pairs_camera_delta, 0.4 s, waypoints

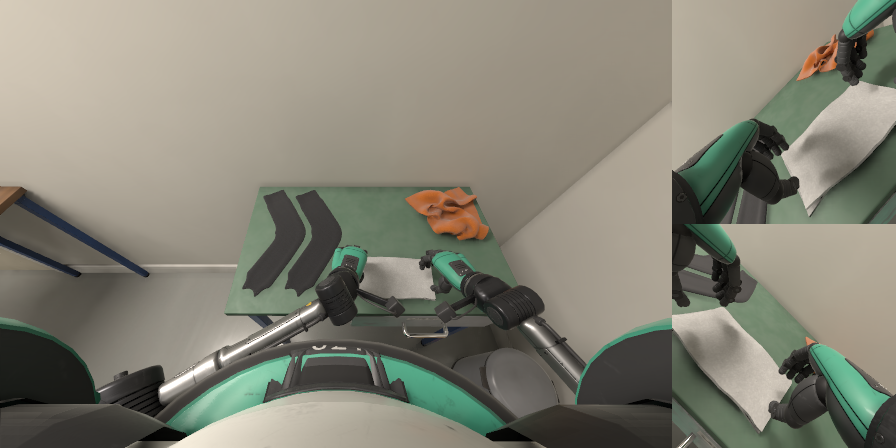R 244 137 584, -3 45 89, -24 -87 43, 42, tips 15 18 124, 21 75 126, 4 76 125, -12 76 121, -27 78 109. L 52 126 592, 4 44 90, -27 87 -41, 42, tips 15 -19 124, 21 -75 125, 4 -75 125, -13 -75 122, -28 -78 109. Base. Head 0 53. Camera 1420, 0 -59 -81

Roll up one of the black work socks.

R: position x=-148 y=-24 z=+0 rotation rx=-3.5 ry=-9.2 rz=-15.8 grip=+18 thumb thumb_x=+0 thumb_y=-9 thumb_z=+0 index index_x=+0 index_y=+9 index_z=+0 middle middle_x=+0 middle_y=+9 middle_z=+0 ring ring_x=+0 ring_y=+9 ring_z=+0 little little_x=+0 little_y=+9 little_z=+0 | L: position x=-67 y=-111 z=+62 rotation rx=-2.9 ry=-7.5 rz=-9.8 grip=+13 thumb thumb_x=+0 thumb_y=+7 thumb_z=+0 index index_x=+0 index_y=-6 index_z=+0 middle middle_x=+0 middle_y=-7 middle_z=+0 ring ring_x=+0 ring_y=-7 ring_z=-1 little little_x=+0 little_y=-5 little_z=+0 | base forward=+0 left=+0 turn_left=+0.0 | head pan=+0.0 tilt=-0.1
